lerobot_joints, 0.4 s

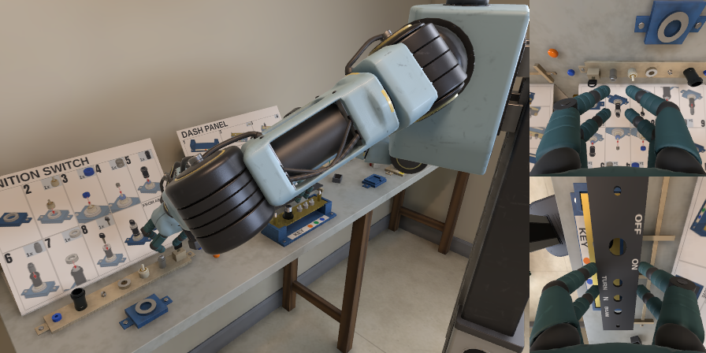R joints 6 -4 -9 97 -2 -103 23, 428 -167 916, 0 0 -100, 97 -25 0, 51, tips 18 -33 131, 19 34 131, -19 34 131, -19 -33 131. L joints 48 56 -79 98 41 -43 -48, 542 241 951, 52 -14 -84, 26 96 0, 19, tips 19 18 131, 19 -18 131, -19 -17 131, -19 18 131. Torso joints 877. Base. Camera -19 731 1454, 47 -77 -44, -85 -52 1
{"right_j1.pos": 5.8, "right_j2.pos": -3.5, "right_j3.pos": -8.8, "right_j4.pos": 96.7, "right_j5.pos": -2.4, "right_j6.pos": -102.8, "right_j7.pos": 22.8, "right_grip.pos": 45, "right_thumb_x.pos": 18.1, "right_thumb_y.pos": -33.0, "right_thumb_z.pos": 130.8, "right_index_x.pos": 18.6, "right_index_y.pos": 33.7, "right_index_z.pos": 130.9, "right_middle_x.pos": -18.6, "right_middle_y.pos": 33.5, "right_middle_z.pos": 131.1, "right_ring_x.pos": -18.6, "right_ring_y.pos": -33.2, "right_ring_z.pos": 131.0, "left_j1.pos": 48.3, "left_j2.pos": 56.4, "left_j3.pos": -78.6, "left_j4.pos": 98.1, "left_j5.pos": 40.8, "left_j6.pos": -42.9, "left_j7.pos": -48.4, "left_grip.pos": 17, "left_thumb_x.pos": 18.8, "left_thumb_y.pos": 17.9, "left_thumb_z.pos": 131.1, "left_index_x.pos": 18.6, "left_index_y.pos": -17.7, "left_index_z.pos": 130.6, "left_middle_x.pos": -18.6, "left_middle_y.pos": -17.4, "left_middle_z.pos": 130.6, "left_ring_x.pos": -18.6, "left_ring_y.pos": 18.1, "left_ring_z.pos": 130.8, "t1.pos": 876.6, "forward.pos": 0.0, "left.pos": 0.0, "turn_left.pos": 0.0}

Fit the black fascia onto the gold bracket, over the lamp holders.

{"right_j1.pos": 1.0, "right_j2.pos": -3.7, "right_j3.pos": -10.1, "right_j4.pos": 100.5, "right_j5.pos": -3.4, "right_j6.pos": -102.0, "right_j7.pos": 23.8, "right_grip.pos": 32, "right_thumb_x.pos": 18.1, "right_thumb_y.pos": -21.8, "right_thumb_z.pos": 129.0, "right_index_x.pos": 18.6, "right_index_y.pos": 15.3, "right_index_z.pos": 127.3, "right_middle_x.pos": -18.6, "right_middle_y.pos": 15.1, "right_middle_z.pos": 127.4, "right_ring_x.pos": -18.6, "right_ring_y.pos": -14.1, "right_ring_z.pos": 127.1, "left_j1.pos": 48.3, "left_j2.pos": 56.3, "left_j3.pos": -78.6, "left_j4.pos": 97.9, "left_j5.pos": 40.9, "left_j6.pos": -42.9, "left_j7.pos": -48.5, "left_grip.pos": 17, "left_thumb_x.pos": 18.1, "left_thumb_y.pos": 17.9, "left_thumb_z.pos": 130.4, "left_index_x.pos": 18.6, "left_index_y.pos": -17.6, "left_index_z.pos": 130.6, "left_middle_x.pos": -18.6, "left_middle_y.pos": -17.0, "left_middle_z.pos": 130.7, "left_ring_x.pos": -18.6, "left_ring_y.pos": 18.2, "left_ring_z.pos": 130.8, "t1.pos": 876.7, "forward.pos": -0.1, "left.pos": -0.3, "turn_left.pos": 0.0}
